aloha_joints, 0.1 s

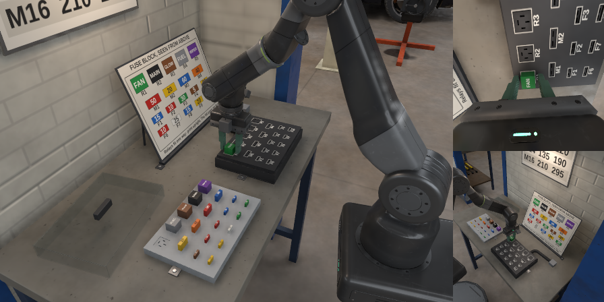R joints 19 42 87 0 50 -98, 512 -224 43, 1 -1 -100, -98 18 -1, 40. Torso joints 500. Base. Camera 279 631 653, 23 -79 -58, -96 -27 -1
[0.328, 0.731, 1.526, -0.006, 0.876, -1.713, 0.36, 0.500, 0.000, 0.000, 0.000]

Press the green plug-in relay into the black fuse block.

[0.328, 0.730, 1.525, -0.004, 0.880, -1.714, 0.40, 0.500, 0.000, 0.000, 0.000]
